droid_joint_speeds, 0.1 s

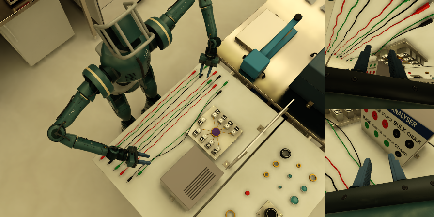R joints 37 80 -67 112 -55 8 -83, 473 -274 130, 66 58 -47, 75 -54 38, 35. L joints 9 110 -38 124 -48 34 -63, 334 328 161, 24 -52 -82, 86 50 -6, 36. Torso joints 490. Base. Camera 786 -447 1783, -27 25 -93, 69 72 -1

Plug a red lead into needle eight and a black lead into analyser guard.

[0.92, -0.01, -1.17, -0.20, 0.45, -0.57, 0.68, 0.68, 0.62, -0.05, -1.12, -0.09, 0.83, -0.84, -0.29, 0.67, 0.000, 0.000, 0.000, 0.00]
